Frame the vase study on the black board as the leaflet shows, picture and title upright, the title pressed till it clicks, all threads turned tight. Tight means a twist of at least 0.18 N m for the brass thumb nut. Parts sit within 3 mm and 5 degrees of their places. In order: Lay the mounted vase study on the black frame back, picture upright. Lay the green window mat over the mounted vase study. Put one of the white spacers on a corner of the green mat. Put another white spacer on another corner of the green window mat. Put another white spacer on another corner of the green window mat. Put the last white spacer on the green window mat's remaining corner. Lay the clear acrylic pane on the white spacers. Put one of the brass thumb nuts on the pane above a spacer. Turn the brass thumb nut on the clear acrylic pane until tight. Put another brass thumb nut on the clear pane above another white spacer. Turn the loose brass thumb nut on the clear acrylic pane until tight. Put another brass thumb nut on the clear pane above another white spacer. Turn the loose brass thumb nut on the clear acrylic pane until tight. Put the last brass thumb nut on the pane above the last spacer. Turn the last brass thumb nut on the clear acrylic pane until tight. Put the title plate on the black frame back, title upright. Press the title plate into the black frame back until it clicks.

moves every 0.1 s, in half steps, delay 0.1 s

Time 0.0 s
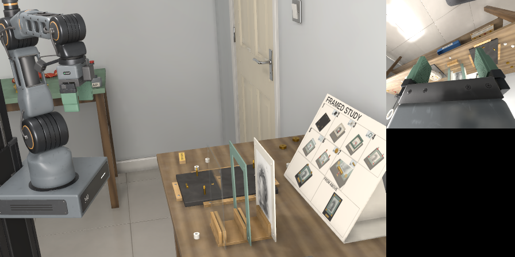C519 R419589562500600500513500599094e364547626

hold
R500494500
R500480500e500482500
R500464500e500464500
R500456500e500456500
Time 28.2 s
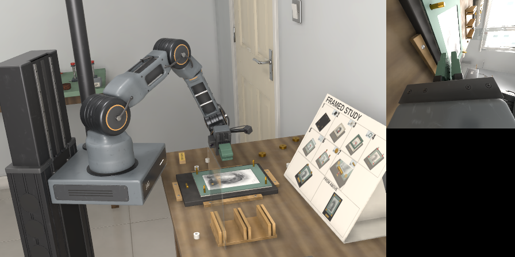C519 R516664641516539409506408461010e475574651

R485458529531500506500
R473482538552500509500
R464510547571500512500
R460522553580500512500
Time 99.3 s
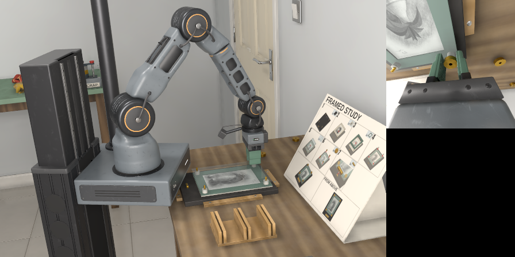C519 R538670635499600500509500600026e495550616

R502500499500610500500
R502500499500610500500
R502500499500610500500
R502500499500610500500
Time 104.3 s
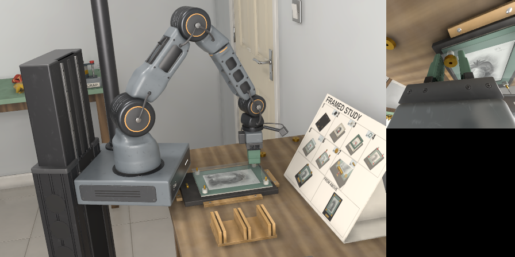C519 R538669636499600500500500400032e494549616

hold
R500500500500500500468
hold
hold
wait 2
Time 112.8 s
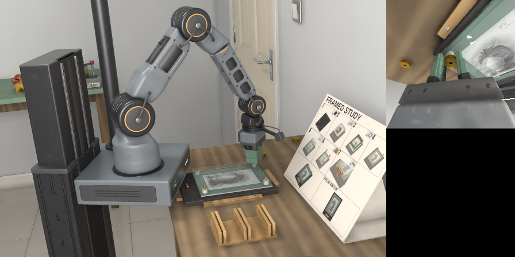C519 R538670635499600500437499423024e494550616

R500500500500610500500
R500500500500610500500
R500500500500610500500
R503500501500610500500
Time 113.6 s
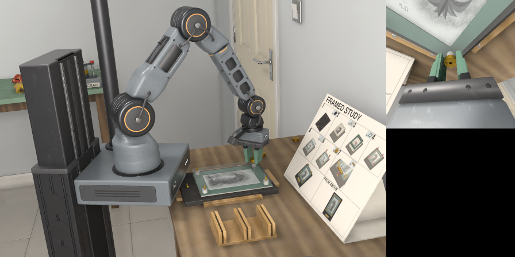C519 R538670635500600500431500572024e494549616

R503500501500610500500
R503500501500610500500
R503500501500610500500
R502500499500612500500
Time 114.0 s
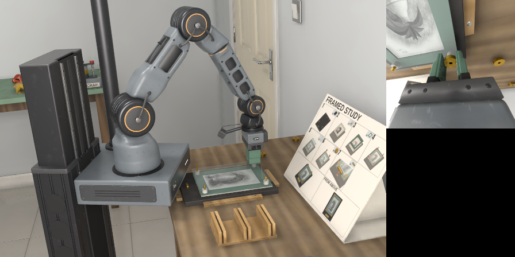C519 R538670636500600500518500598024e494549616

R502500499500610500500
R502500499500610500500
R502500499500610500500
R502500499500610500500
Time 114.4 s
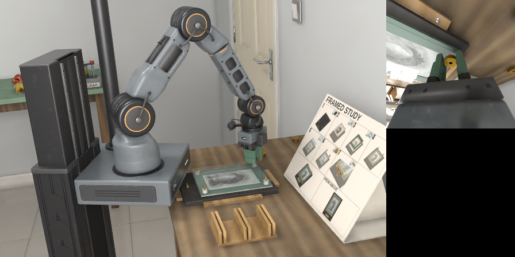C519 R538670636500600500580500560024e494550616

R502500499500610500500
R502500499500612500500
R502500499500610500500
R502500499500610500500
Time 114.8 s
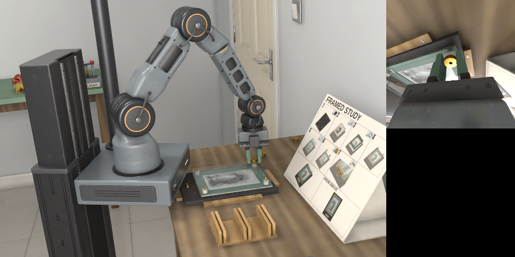C519 R538670636500600500598500480024e494550616

R501500497500610500500
R501500497500604500500
R501500497500564500500
R502500499500522500500
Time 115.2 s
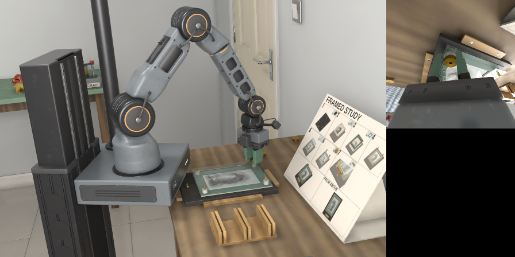C519 R538670636499600500557500418024e494550616

hold
hold
R500500500500500500510
R500500500500500500508
hold
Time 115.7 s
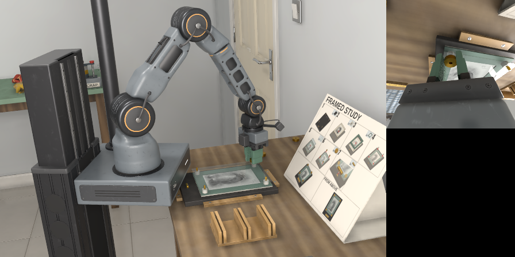C519 R538670636499600500553500415024e494550616

hold
hold
hold
R499500498500492500500
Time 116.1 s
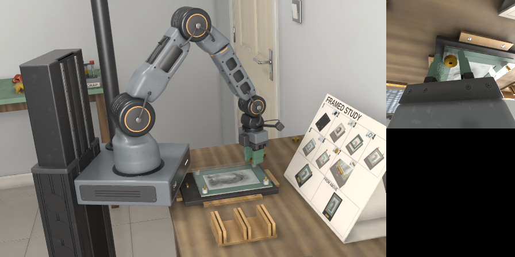C519 R538670636500600500553500415032e494550616

R499500498500450500500
R500500500500406500500
R500500500500386500500
R500500500500384500500
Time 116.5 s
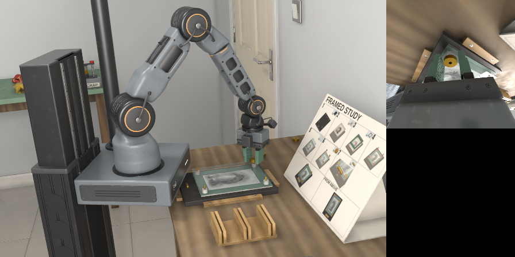C519 R538670635500600500591500459032e494550616

R500500500500382500500
R500500500500382500500
R500500500500382500500
R500500500500384500500
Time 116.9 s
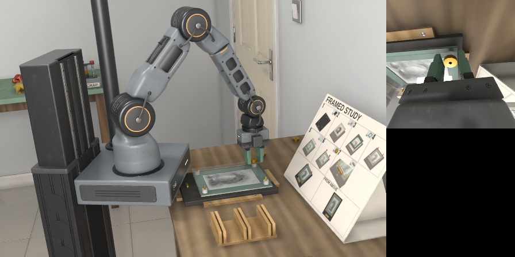C519 R538670635500600500588500547032e494550616

R502498499500382500500
R502498499500382500500
R500500500500382500500
R500500500500382500500
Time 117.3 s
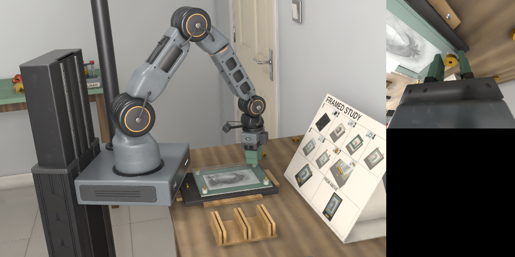C519 R538670635500600500508500600032e494550616

R500500500500384500500
R500500500500390500500
R500500500500432500500
hold
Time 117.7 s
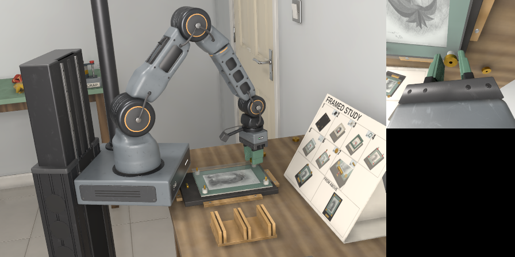C519 R538670636500600500448500585032e494550616

hold
hold
R500500500500500500468
hold
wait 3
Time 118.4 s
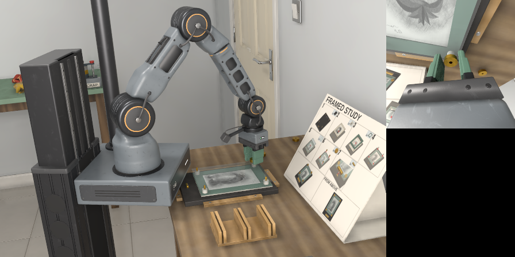C519 R538670636500600500447500585026e494550616

hold
hold
hold
R499500498500524500500
R499500498500564500500
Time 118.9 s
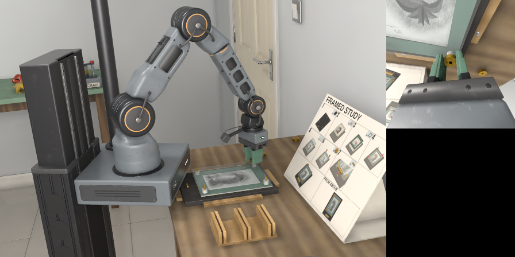C519 R538670636500600500449500586024e494550616

R499500498500590500500
R500500500500600500500
R500500500500602500500
R500500500500600500500
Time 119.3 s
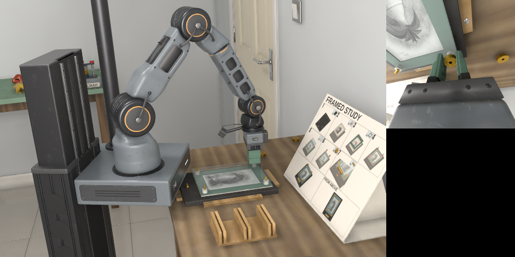C519 R538670635500600500514500599024e494550616

R500500500500600500500
R500500500501602502500
R500500500501602502500
R500500500500600500500
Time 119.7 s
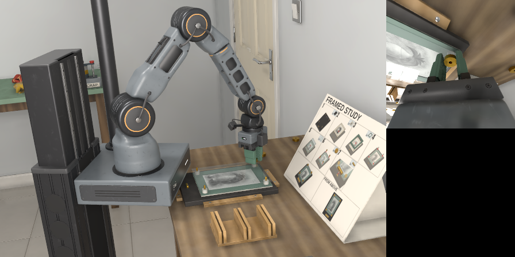C519 R538670635500600500579500561024e494550616

R500500500500592500500
R501500502500578500500
R501500502500552500500
R503500501500524500500
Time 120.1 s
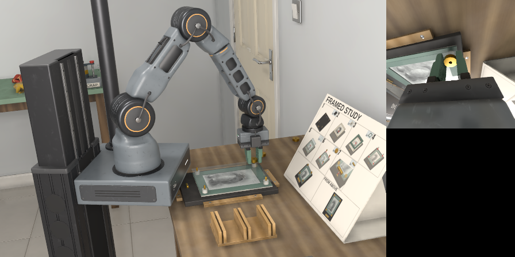C519 R538670635499600500600501501024e494550616

hold
hold
R502500499500502500512
hold
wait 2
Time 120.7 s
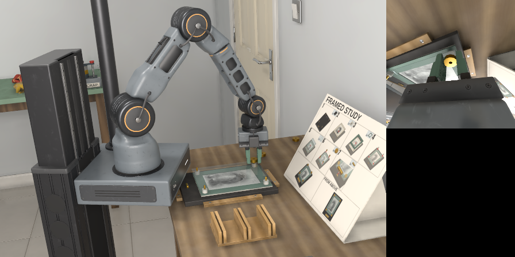C519 R538670635499600500600501498024e494550616

hold
hold
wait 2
R500500500
hold
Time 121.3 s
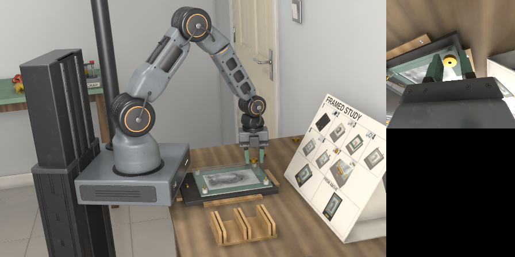C519 R538670635499600500600501497036e494550616

hold
hold
R503484501500498500510
R507470501500494500500
R520464506500480500500
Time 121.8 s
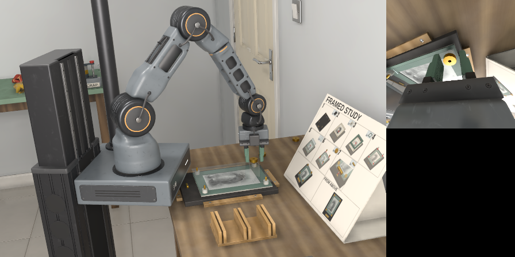C519 R539666636500600500600500500036e493548616

R539468513500462500500
R559484519500442500500
R572500523500428500500
R577508525500424500500
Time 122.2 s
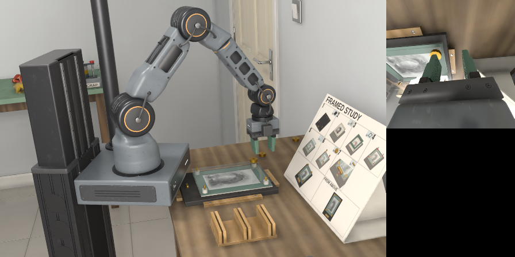C519 R551663640499600500592501540046e497552617

R578510526500422500500
R580510526500422500500
R580510526502422499500
R578510526502422499500
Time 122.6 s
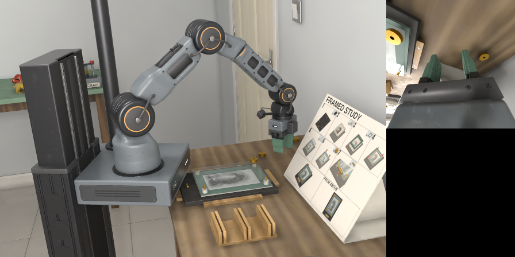C519 R568665645499600500554501584046e506563620

R578510526499422498500
R575510525499424498500
R568508524502430499500
R552504518502448499500
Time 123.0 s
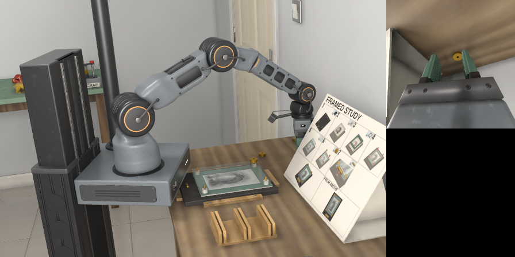C519 R584667651499600500499500600046e514579623

R535504510499466498500
R518502505499482498500
hold
R500498500
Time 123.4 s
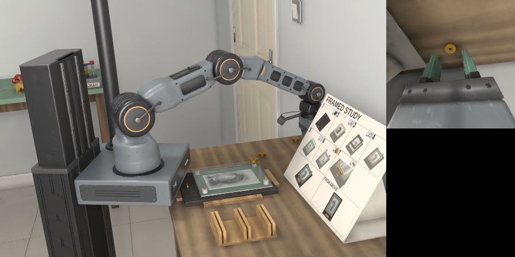C519 R589667653500600499483501599046e517585624

hold
hold
R500510500
R500524500
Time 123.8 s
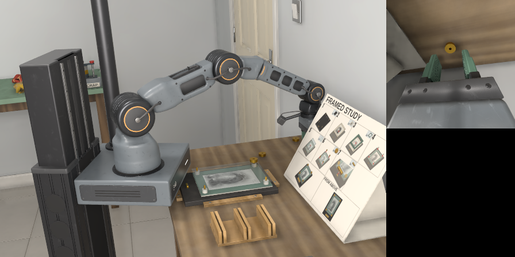C519 R589668653500600499483501599046e517585624

R499540498
R499546498
R499542498
R500534500
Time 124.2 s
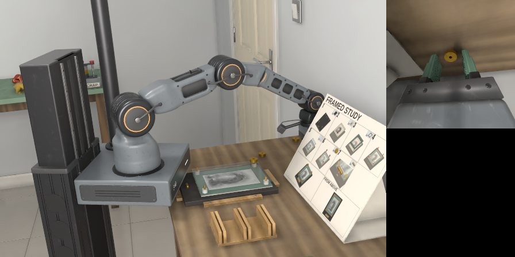C519 R589677652500600499483501599046e518590624

R500522500
R500510500
R500506500
hold
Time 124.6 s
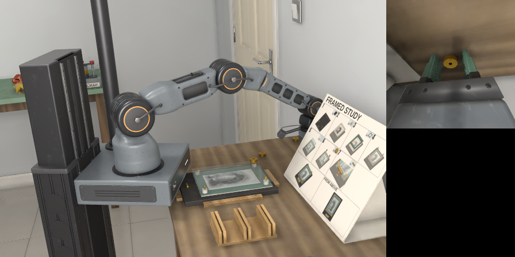C519 R589680652500600500483500599046e518592624

hold
R500506500500502500500
hold
R500506500500500500500
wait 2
R500504500500500500460
R500502500500500500460
R500502500500500500460
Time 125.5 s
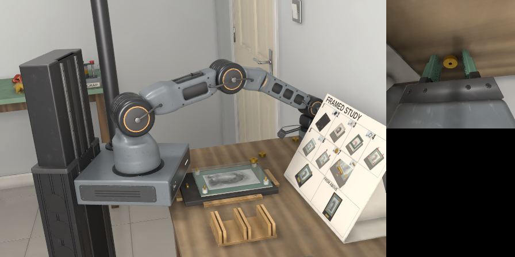C519 R589680652500600500484500599046e518592624

hold
R499500498500500500460
R499500498500500500466
hold
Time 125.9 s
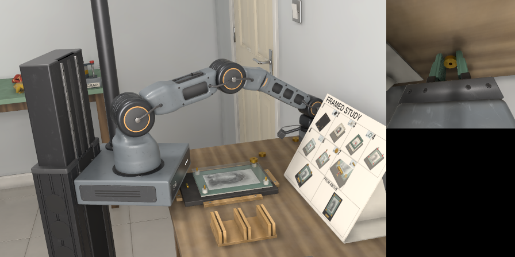C519 R589680652500600500484500599024e518592624

hold
R500484500
R500464500
R491440495500492500500
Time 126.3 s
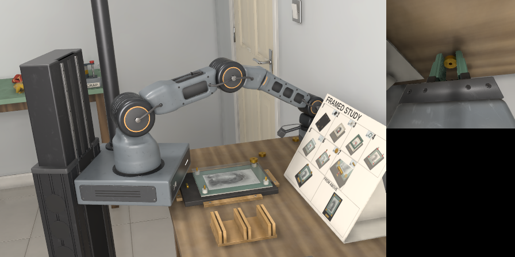C519 R589676652500600500484500599024e518589624

R482432489500482500500
R463444477500464500500
R445468466500448500500
R433486458500434500500
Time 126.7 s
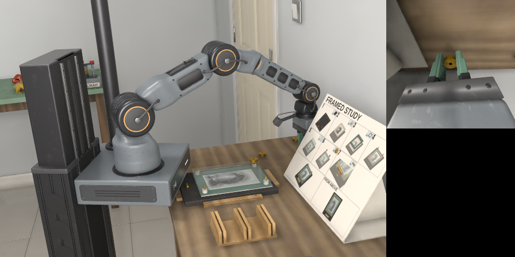C519 R579664646500600500453500588024e512573621

R427496454499428503500
R427498445499428503500
R428498434500430500500
R433496420500434500500
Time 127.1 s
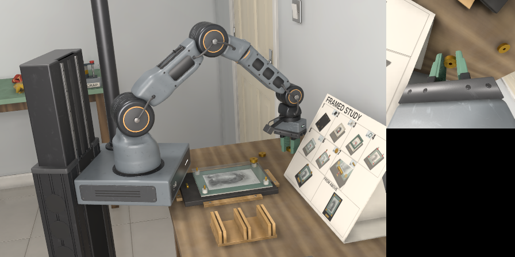C519 R565664635500600500417500556024e504559615

R437494408498436501500
R439492403498438501500
R440492402498440501500
R446498410498444501500
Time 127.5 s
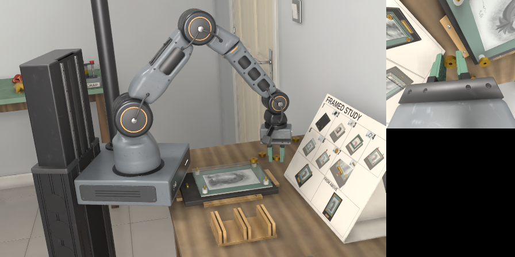C519 R552662614500600500401500512024e497549604

R454504422500452500500
R468508444500466500500
R482510469498480501500
R492508488498490501500
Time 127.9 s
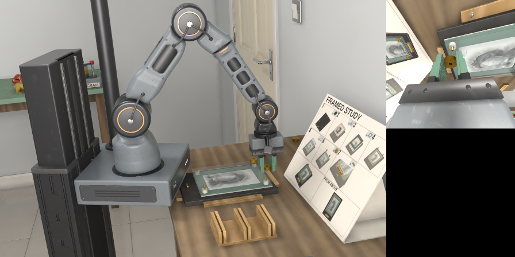C519 R544664602500600500401500485024e494546599

R498504496
hold
hold
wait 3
R500508500
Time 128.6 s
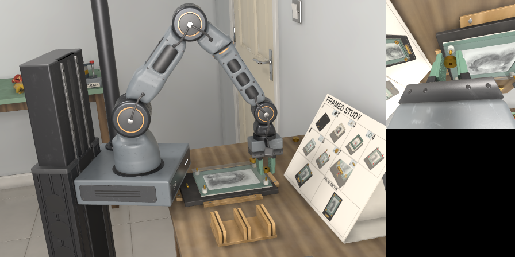C519 R544665601500600500401500483024e494546598

R500516500
R502516499
R500514500
R499516498
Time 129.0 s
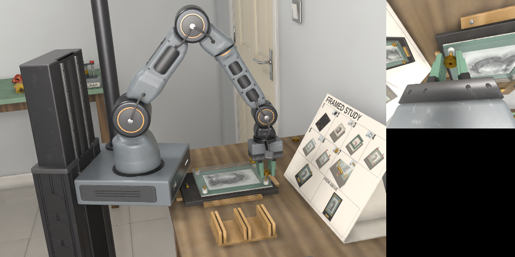C519 R544668601500600500401500483024e496548599

R500516500
R500510500
hold
hold
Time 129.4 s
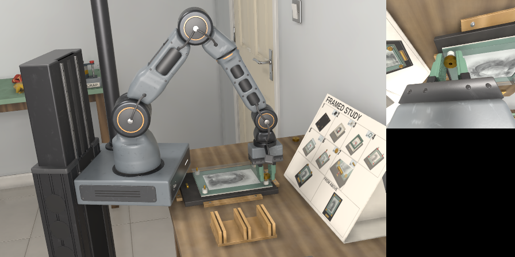C519 R544670601500600500401500483024e498549598

R500502500500548500500
R500502500500594500500
R502500499500610500500
R502500499500612500500
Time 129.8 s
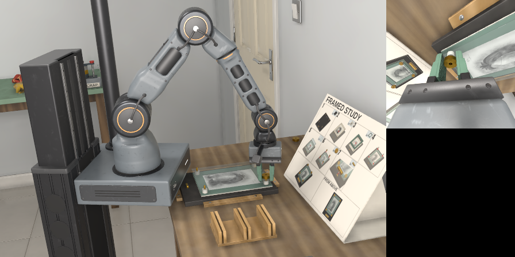C519 R544670601499600500412500548024e498549598

R502500499500612500500
R502500499500610500500
R502500499500610500500
R502500499500612500500
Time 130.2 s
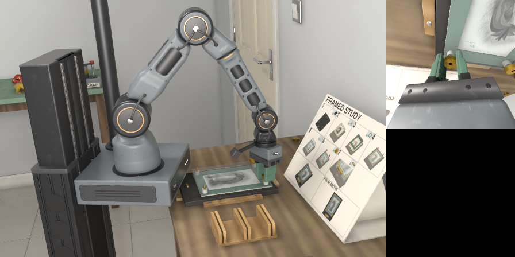C519 R544670601499600500468500595024e498549598

R501500497500612500500
R501500497500610500500
R501500497500610500500
R501500497500610500500
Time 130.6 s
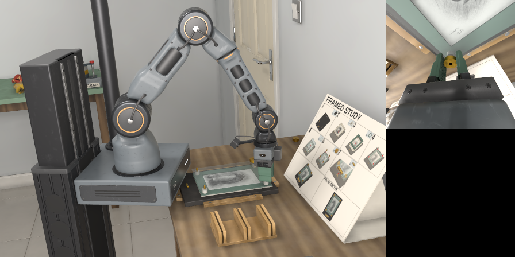C519 R544670601499600500550500587024e498549598

R501500497500612500500
R499500498500612500500
R499500498500610500500
R499500498500610500500
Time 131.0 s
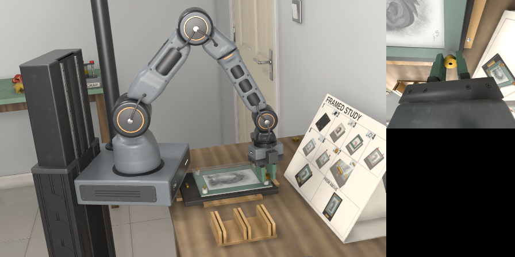C519 R544670601499600500600501510024e498549598

R499500498500612500500
R499500498500612500500
R499500498500610500500
R499500498500610500500
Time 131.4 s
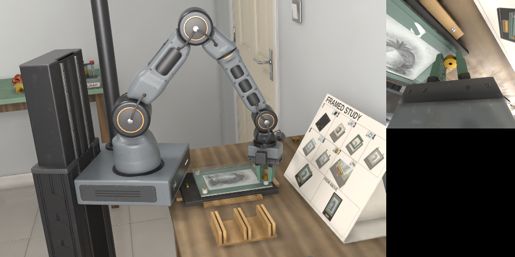C519 R544670601500600500580500439024e498549598

R499500498500610500500
R500500500500604500500
R499500498500564500500
R499500498500522500500
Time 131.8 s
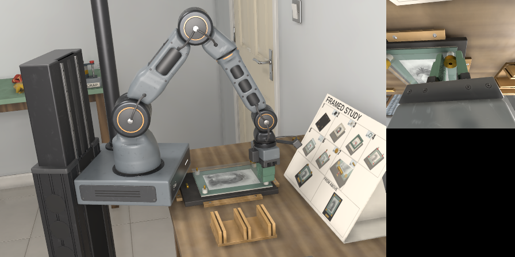C519 R544670601500600500523500403024e498549598

hold
hold
R499500498500500500510
R499500498500500500508
hold
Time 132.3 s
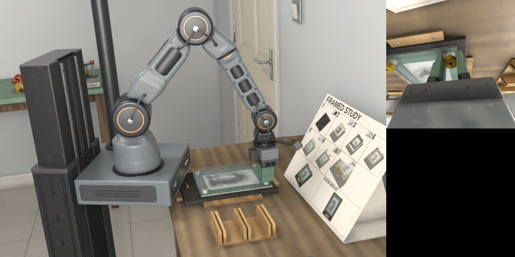C519 R544670601500600500520500402028e498549598

hold
R500500500500490500500
R501496502500452500500
R501494502500412500500
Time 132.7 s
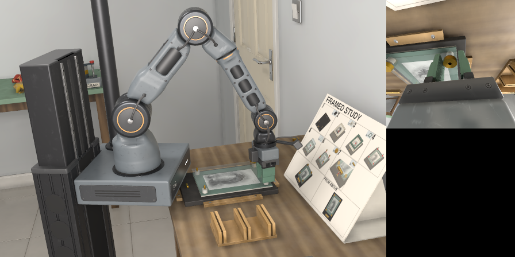C519 R544670601500600500544500410032e497549598

R500496500500392500500
R502498499500388500500
R502500499500390500500
R500500500500390500500
